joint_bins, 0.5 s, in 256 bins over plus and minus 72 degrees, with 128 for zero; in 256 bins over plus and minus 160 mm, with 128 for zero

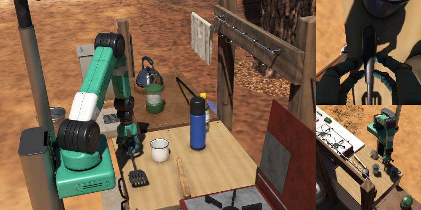R joints -58 49 123 1 8 56, 269 338 51, 0 0 -100, 100 2 0, 17, tips 18 -15 146, 18 18 146, -18 16 146, -18 -14 146. Torso joints 977. Camera 89 -1239 1072, 18 88 -45, 97 -23 -5

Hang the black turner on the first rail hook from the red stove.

128 120 129 127 135 129 5 128 128 128 128 128 128 128 128 128 128 128 128 128
